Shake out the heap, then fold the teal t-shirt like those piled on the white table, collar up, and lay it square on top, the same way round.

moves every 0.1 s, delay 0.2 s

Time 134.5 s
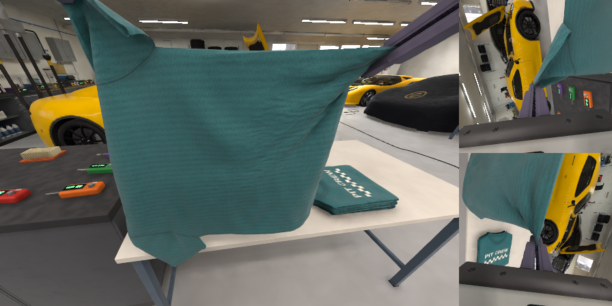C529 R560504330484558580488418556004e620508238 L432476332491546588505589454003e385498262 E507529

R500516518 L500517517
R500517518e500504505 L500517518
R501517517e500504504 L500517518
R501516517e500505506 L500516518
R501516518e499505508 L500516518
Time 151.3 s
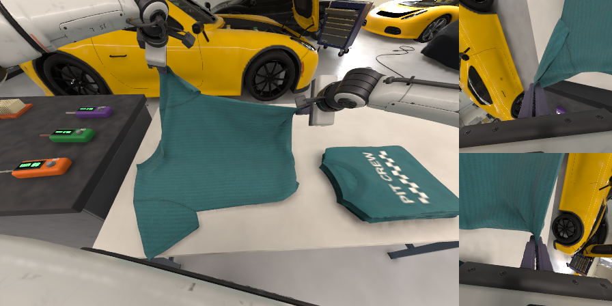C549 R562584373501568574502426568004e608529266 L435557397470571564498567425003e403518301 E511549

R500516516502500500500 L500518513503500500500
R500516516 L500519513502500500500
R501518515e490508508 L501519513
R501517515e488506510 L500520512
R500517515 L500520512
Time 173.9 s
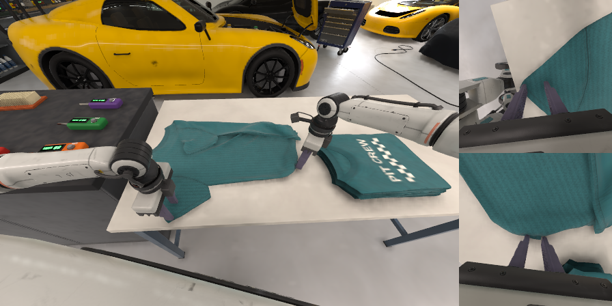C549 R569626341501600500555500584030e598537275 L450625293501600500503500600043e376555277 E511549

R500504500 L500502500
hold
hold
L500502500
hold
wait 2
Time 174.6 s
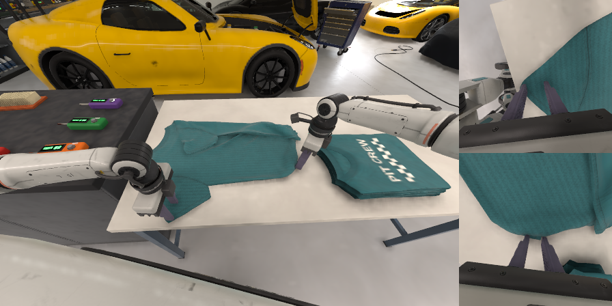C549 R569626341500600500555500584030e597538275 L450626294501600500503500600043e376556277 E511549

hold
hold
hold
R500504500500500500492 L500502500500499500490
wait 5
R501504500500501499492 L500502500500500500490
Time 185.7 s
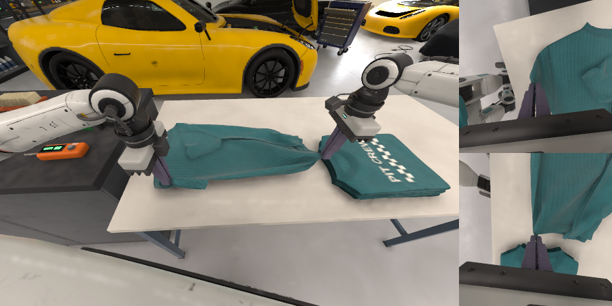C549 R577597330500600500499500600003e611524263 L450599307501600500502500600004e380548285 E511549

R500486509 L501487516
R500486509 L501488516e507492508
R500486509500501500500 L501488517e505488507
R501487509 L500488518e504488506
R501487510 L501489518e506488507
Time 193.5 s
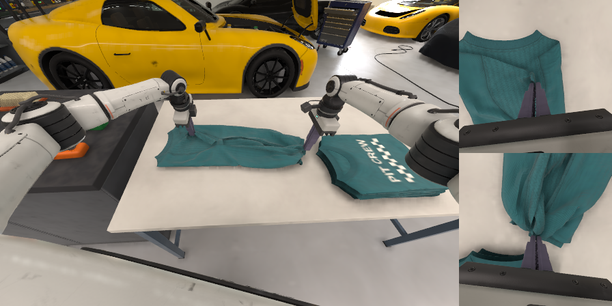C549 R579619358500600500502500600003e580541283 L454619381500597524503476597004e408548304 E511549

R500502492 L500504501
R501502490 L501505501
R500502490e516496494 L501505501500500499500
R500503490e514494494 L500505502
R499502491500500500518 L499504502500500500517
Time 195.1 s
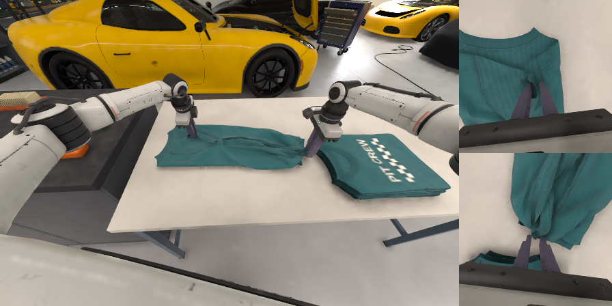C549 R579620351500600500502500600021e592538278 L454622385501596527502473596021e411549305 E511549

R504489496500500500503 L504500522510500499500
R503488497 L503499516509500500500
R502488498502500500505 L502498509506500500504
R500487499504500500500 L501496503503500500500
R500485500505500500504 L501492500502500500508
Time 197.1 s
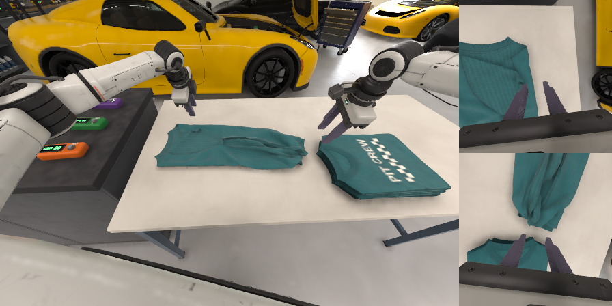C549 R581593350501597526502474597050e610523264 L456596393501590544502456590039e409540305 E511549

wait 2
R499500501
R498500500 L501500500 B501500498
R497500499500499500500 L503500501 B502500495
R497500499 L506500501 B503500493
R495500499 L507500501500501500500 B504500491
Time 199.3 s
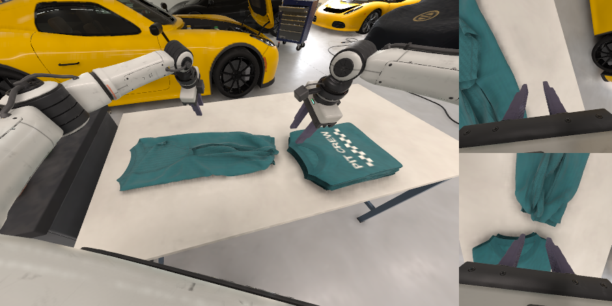C549 R554593350496597525486474596053e600522272 L464596394503590544506456590039e415540308 E511549

R477501500500495500500e488497507 L499501500 B509500479
R477500499500496500500 L498500500 B508500480
R478499499500496500500 L496499499500499500500 B507500482
R479500499500496501500 L496500499 B507500484
R481500499500496501500 L496500499 B506499485
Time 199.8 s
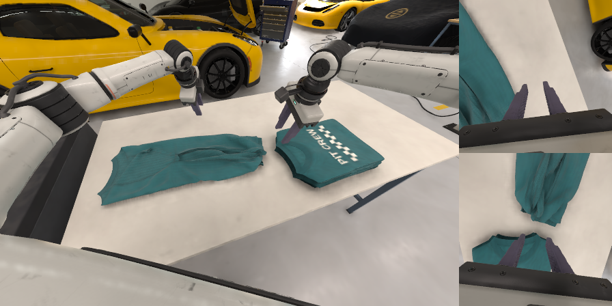C549 R541592350494597525478474594053e594521276 L463595394503590544506456590039e414540308 E511549

R483500500500497500500 L496500499500499500500 B505499487
R486500500500497500500 L495500499 B504500489
R486500500500497500500 L493500499 B504500491
R488500501500498500500 L492501499500499500500 B503500494
R490500501 L493500499 B502500497
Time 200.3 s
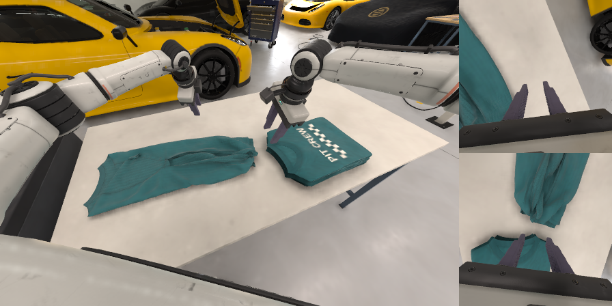C549 R532592349492597525472474592053e589522279 L461595394502590544504456590039e412540307 E511549

R493500501500499500500 L493500499500499500500
R495500501 L494500499
R497500501500499500500 L496500499500499500500
R498499500 L498500499
L499500500
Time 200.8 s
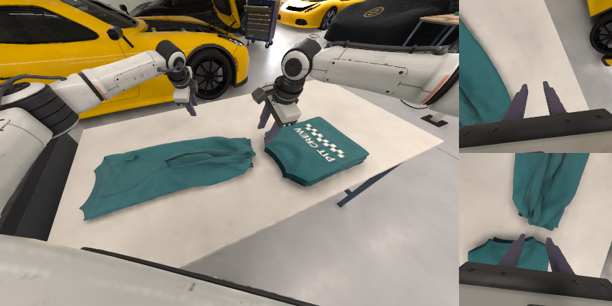C549 R527593350492597524470475592053e586522280 L457596393501590544503456590039e409540305 E511549

R500500500
L500500500
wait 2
R500500500 E499500
E490505
E478511
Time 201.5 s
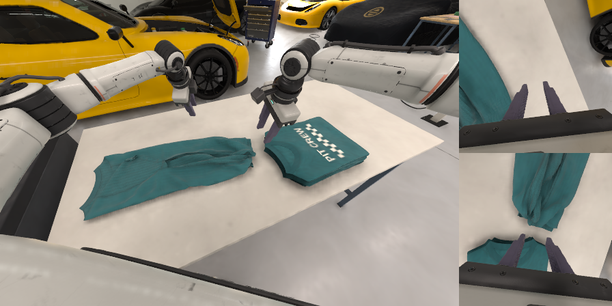C549 R527593350492597524469474592053e585522280 L457596393501590544502456590039e409540305 E511549

E474513
hold
hold
hold
hold
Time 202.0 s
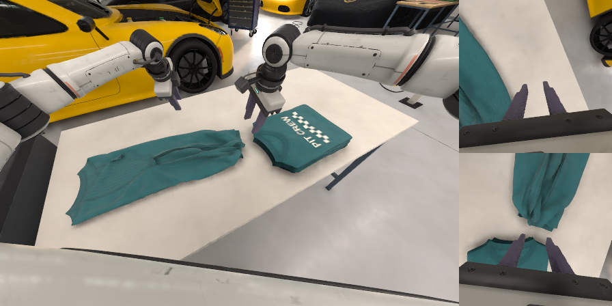C552 R515591353489597523460474588053e580521289 L441594389497590544494456590039e401539297 E506552

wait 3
R498503498499500500497
R496506497498500499494
R494510495496500498500
R493514492495500497490
R491517491494500497500
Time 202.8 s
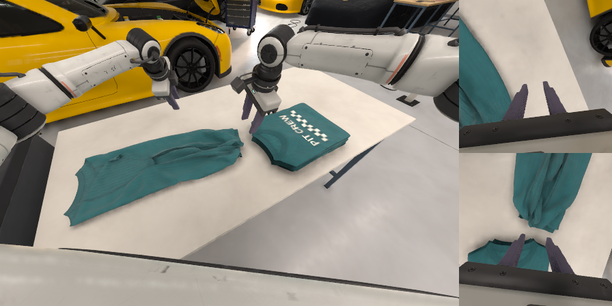C552 R513594352491598520460478589053e577522291 L440594389497590544493456590039e401539297 E506552

R490518490493500497496
R489518490493500497500
R489519490493500497496
R491517491493500497500
R492515492494500497500
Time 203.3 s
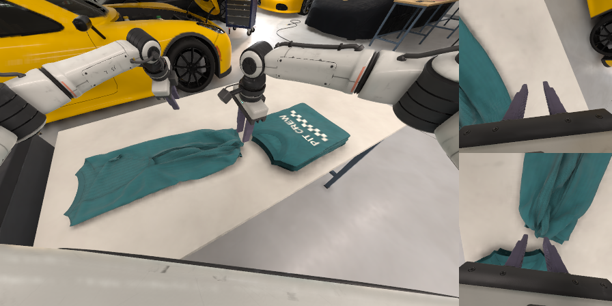C552 R508603346496600508459492591035e567528293 L440594389497590544493456590039e401539297 E506552

R493511494496500498500
R496508495497500499500
hold
R499501500
hold
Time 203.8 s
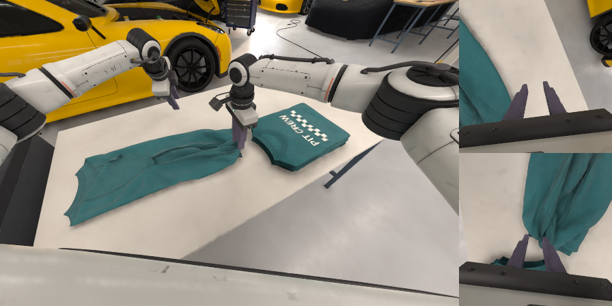C552 R505609343500600500459500591035e561531294 L440594389497590544493456590039e401539297 E506552

hold
R501502500
R501505501
R501510501
R500513501500500499497e497503499
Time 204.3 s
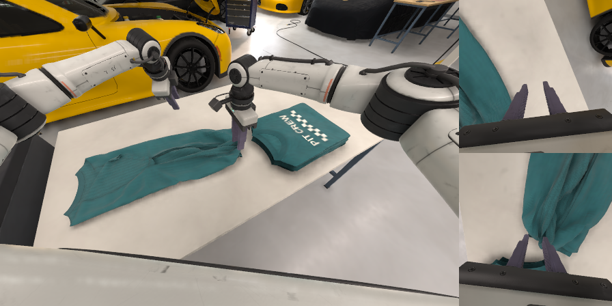C552 R505610344499600500459500591035e561532294 L440594389497590544493456590039e401539297 E506552

R500516501
R500516501500500500497
R500516501
R501514501
R500510500
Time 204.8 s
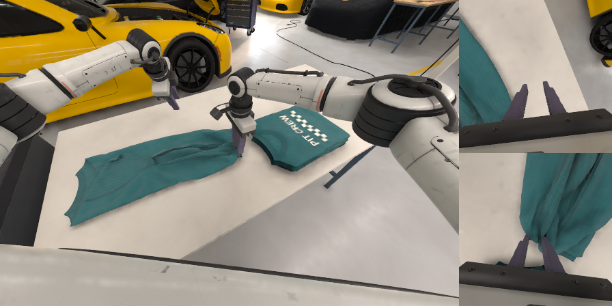C552 R505618344500600500459500591032e559536294 L440595389497590544493456590039e401539297 E506552

R500507500
R500504500
hold
hold
hold
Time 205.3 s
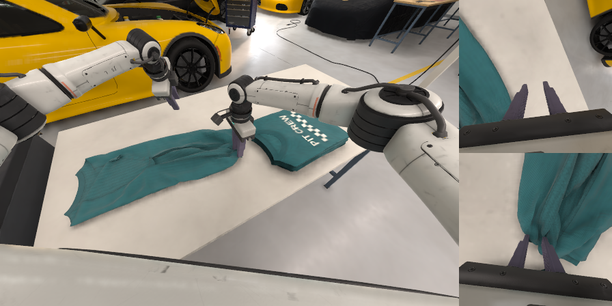C552 R505622344500600500459500591032e559538294 L440595389497590544493456590039e401539297 E506552

hold
hold
R500501500
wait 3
R500501500500500500490
hold
hold
R500500500
R500500500500500500497
hold
hold
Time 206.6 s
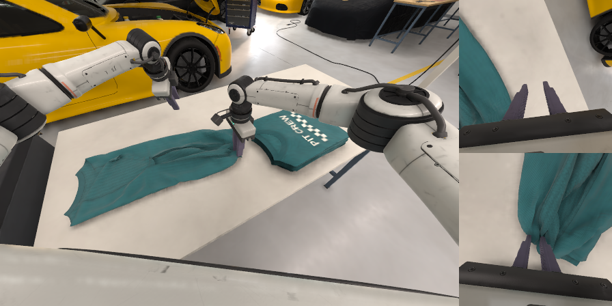C552 R505622344500600500459500591019e559538294 L440595389497590544493456590039e401539297 E506552

hold
R500500500500500500492
hold
R500500500500500500497
R500500500500500500495
R500501500500500500504
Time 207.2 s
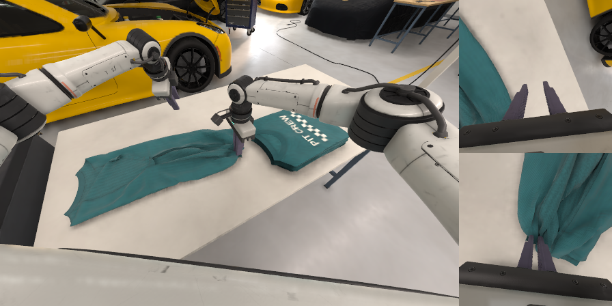C552 R505622344500600500459500591006e559538294 L440595389497590544493456590039e401539297 E506552

hold
hold
R500500500
hold
hold
R500500500500500500495
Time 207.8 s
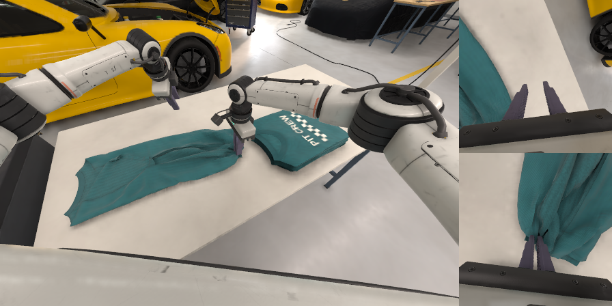C552 R505622344500600500459500591010e559538294 L440595389497590544493456590039e401539297 E506552

R500500500500500500495
R500500500500500500495
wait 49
R500497500
R501492500
R502487499
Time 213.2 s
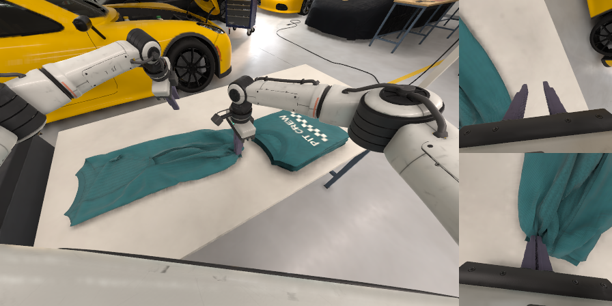C552 R505622344500600500459500591003e559538294 L440595389497590544493456590039e401539297 E506552

R502484498
R503483496
R505482495
R505483494e509485499
R505485493e509487499
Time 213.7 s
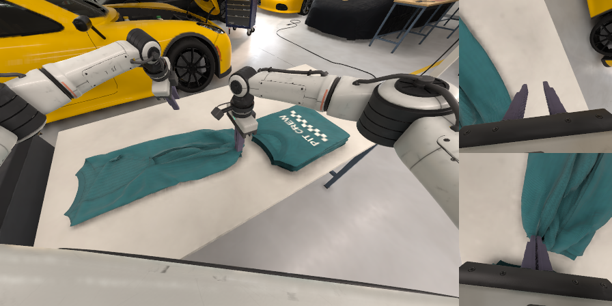C552 R506614343500600500459500591003e563533294 L440595389497590544493456590039e401539297 E506552

R506486490e513491498
R508487487e516490497
R510488484
R510490483
R510492482
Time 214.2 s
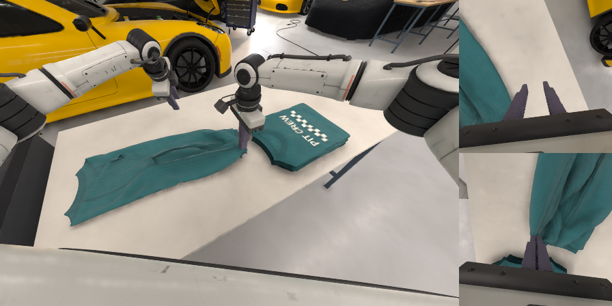C552 R510606338500600501459499591003e571527293 L440595389497590544493456590039e401539297 E506552

R510494482
R510498483
R509501484
R508503484
R509505484
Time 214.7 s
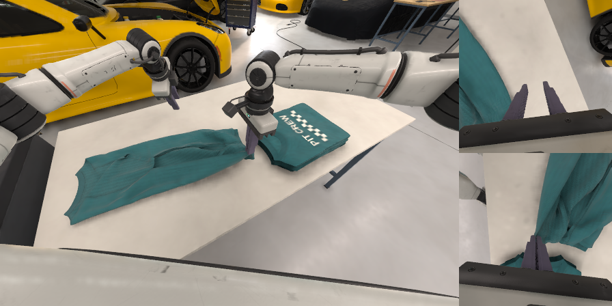C552 R515603328500600501459499591003e580524290 L440594389497590544493456590039e401539297 E506552

R509508484
R508510484
R508511485e509499496
R507511486e509500496
R505508490
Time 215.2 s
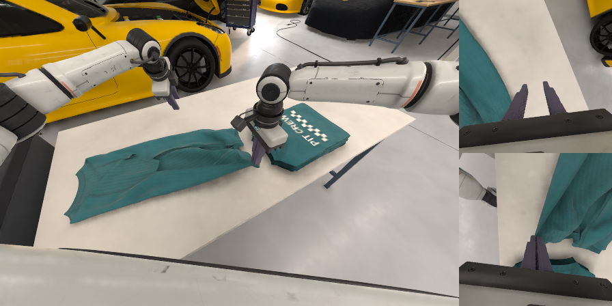C552 R520607319500600500459499591003e587525287 L440594389497590544493456590039e401539297 E506552

R504506493
R502504496
hold
hold
hold
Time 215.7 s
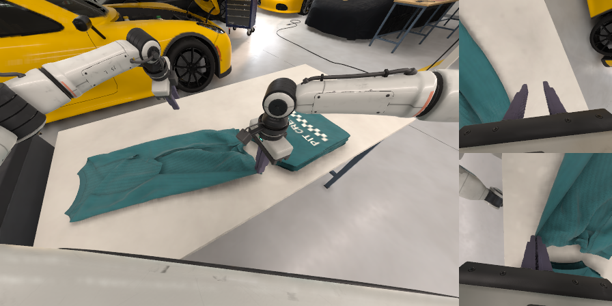C552 R522610315500600500459500591003e589526286 L440594389497590544493456590039e401539297 E506552

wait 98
R500500501
R499500501500499500500 L501500500 B500500497
R498500500 L504500501500501500500 B500500494
R497500500 L507500502 B500500491
R496500501500499500500 L508500503500501500500 B500500489
R494500502500498500500 L507500502500501500500 B500500486
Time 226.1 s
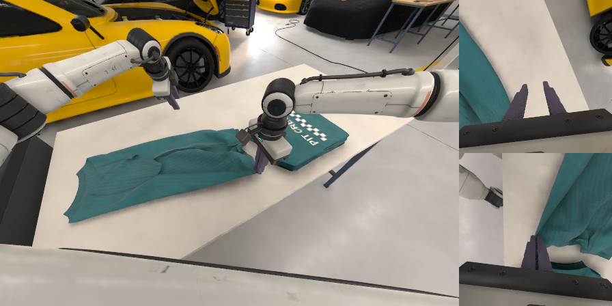C552 R521610315500600500458500591003e589526287 L441594389497590544494456590039e403539298 E506552

R492500502500498500500 L507500502500501500500 B500500484
R491500502500497500500 L507500502500501500500 B500500482
R489500502500497500500 L507500502500501500500 B500500480
R487500503500497500500 L506500501500501500500 B500500479
R486500503500496500500 L505499501 B500500478
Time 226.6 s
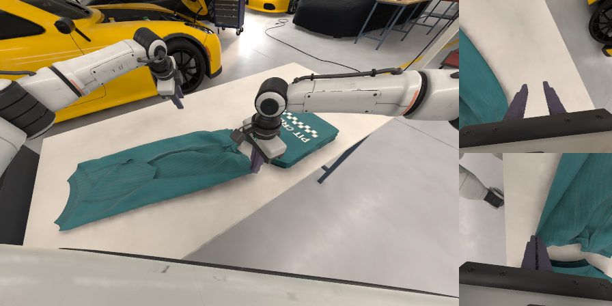C552 R517610316500600500454500589003e585527288 L445595390498590543495457590039e406539299 E506552

R485500503500496500500 L503499501 B500500478
R484500502500496500500 L502500501500501500500 B500500477
R484500502500496500500 B500500477
R484500502500495500500 B500500478
R484500501500495500500e484499504 B500500480
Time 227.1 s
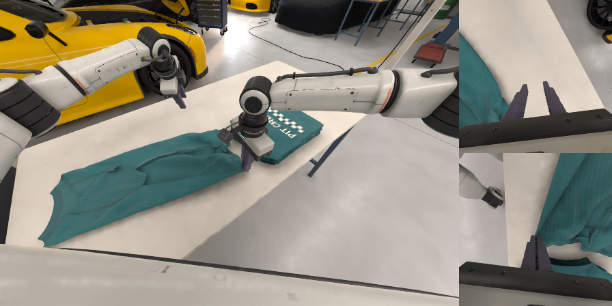C552 R509610318500600500448500585003e577528291 L447594391499590543497457590039e407538300 E506552

R484500501500496500500e485497503 L498500499 B500500481
R485500501501496500500 L496500499500499500500 B500500482
R486500501501496500500 L495500499 B500500484
R487499501500497500500 L496499499501499500500 B500500487
R488500501500497500500 L494500498 B500500489
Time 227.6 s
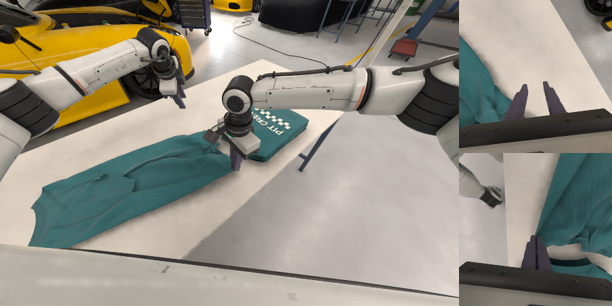C552 R500610318500600500441500581003e569527293 L446594391498590543496457590039e406538299 E506552

R490500500500497500500 L493501498500499500500 B500500492
R492500500 L492500498 B500500495
R494500500500499500500 L492500497500499500500
R495500500500498500500 L492500497500499500500
R496500500 L494500498
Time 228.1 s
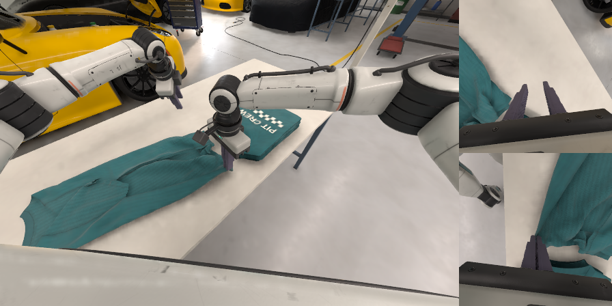C552 R495610319500600500438500578003e564528294 L442594390497590544495456590039e402539297 E506552

R497500500 L496500499500499500500
hold
hold
hold
L502500498499498500500
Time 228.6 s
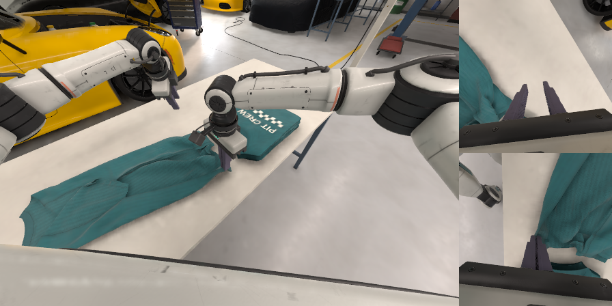C552 R493610319500600500436500577003e563529294 L440594389497590544493456590039e401539297 E506552

R500500500501500501500 L504500495497496500505
R500500500502500502500 L507501491495494500500
R501500500503500502500 L510502488494492499509
R500500499503500503500 L513504485492491499500
R500500499503500503500 L515505483491490499513
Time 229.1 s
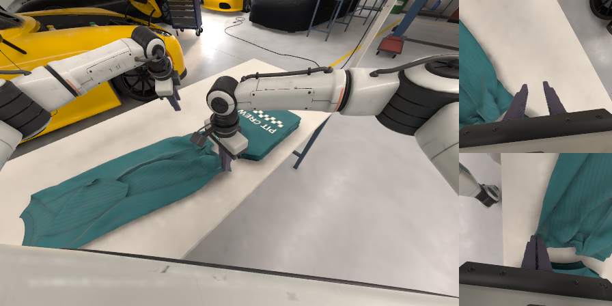C552 R493610318498600503436497577003e565528294 L443595385494592538485462591039e404538298 E506552

R500500499504500503500 L517506481491489499500
R500500499504500503500 L517507481491489499504
R501500500503500503500 L517508480491489499500
R501500500503500503500 L519509480491489499504
R500500500504500503500 L520510480492490498500
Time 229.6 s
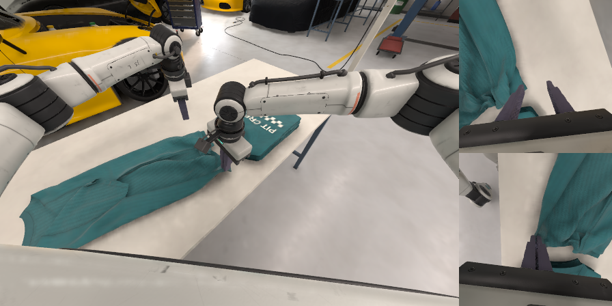C552 R494610318492599509437488576003e570528293 L452598375490598520466478591056e414538302 E506552

R500500500504500503500 L522512479493491496503
R501500499503500503500 L522515479494492495500
R501500499503500503500 L523518479495493495500
R500500499503500503500 L523519480495493495500
R500500499503500503500 L521519481495494495503
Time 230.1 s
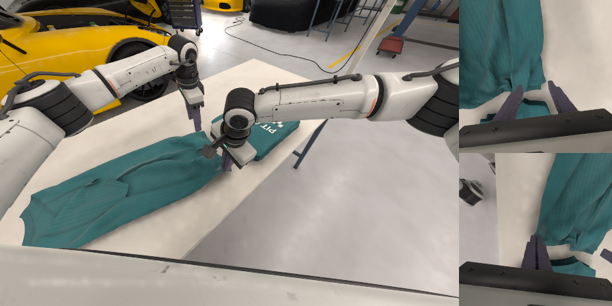C552 R494610318487598516438479575003e575528292 L464606364494600506450492586063e419542303 E506552

L516515486496496497500
R500500500502500501500 L511510490498497498500
L506505495
hold
hold
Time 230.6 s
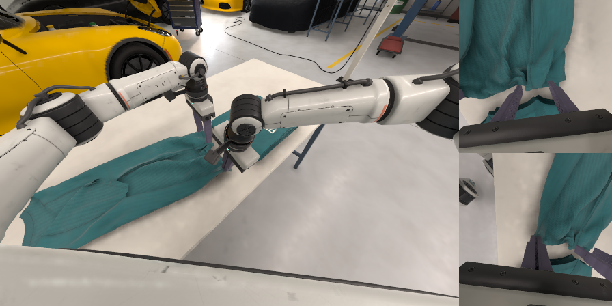C552 R494610318484597520438474574003e577528291 L471613357500600500443499582066e420547303 E506552

L501501501499499500500
L503503501499498499497
L505505501500498499500
L506507501501497500500
L506509502500496500500
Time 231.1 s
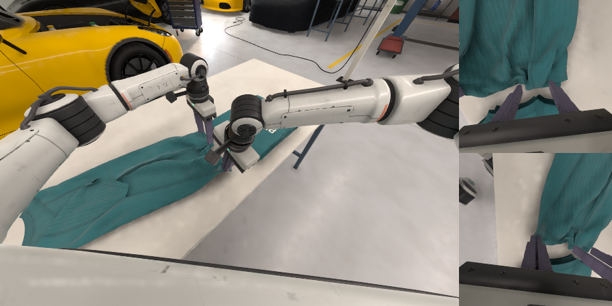C552 R494610318484597520438474574003e577528291 L473614358501600500442501581063e421547303 E506552

L506510502500496500500
L504511501500497500500
L503511500500498500500
L502511500500499500497
L501510501
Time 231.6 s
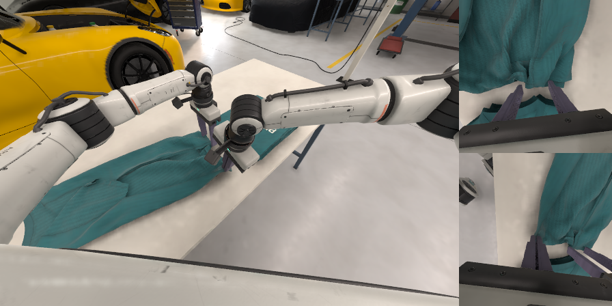C552 R494610318484597520438474574003e577528291 L475619358500600499437501577063e425550303 E506552

L501507501
L500505500
L500503500
hold
hold
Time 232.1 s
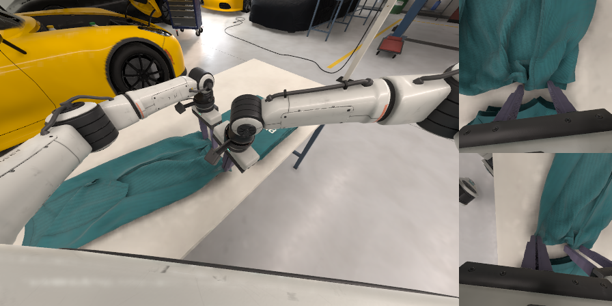C552 R494610318484597520438474574003e577528291 L476623358500600500436501577060e425551303 E506552

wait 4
L500501500500500500490
L500501500500500500490
L499501499500500500490
hold
L500501500500500500490
L500500500500500500490
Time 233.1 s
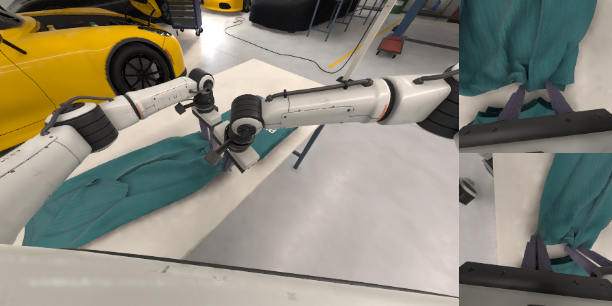C552 R494610318484597520438474574003e577528291 L476623358500600500436500577050e425551303 E506552

L500500500500500500495
L500500500
hold
L500500500500500500490
L500500500500500500490
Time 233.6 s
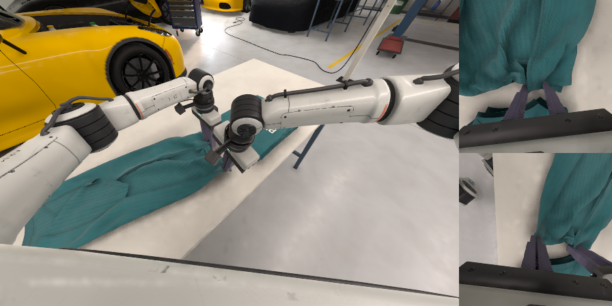C552 R494610318484597520438474574003e577528291 L476623358500600500436500577038e425551303 E506552

L500500500500500500497
hold
hold
hold
L500500500500500500490
L500500500500500500490
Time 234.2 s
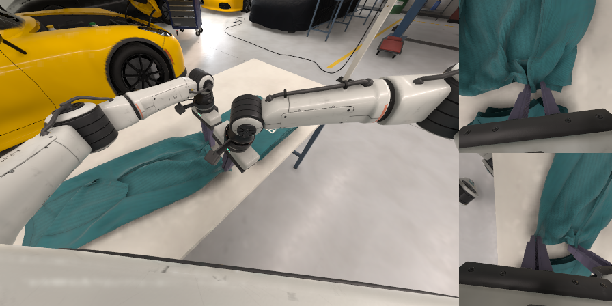C552 R494610318484597520438474574003e577528291 L476623358500600500436500577025e425551303 E506552

L500500500500500500497
hold
L500501500500500500494
L500501500500500500494
hold
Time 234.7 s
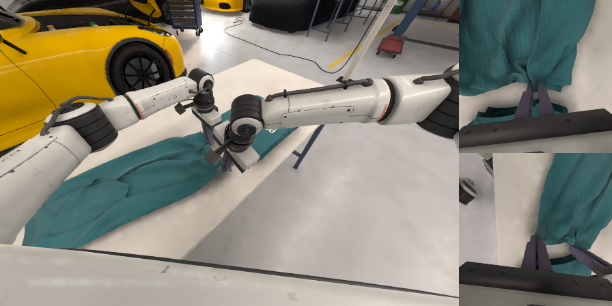C552 R494610318484597520438474574003e577528291 L476623358500600500436500577006e425551303 E506552

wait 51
L500499500
L499497500
L498494501
L497491501
L496489501
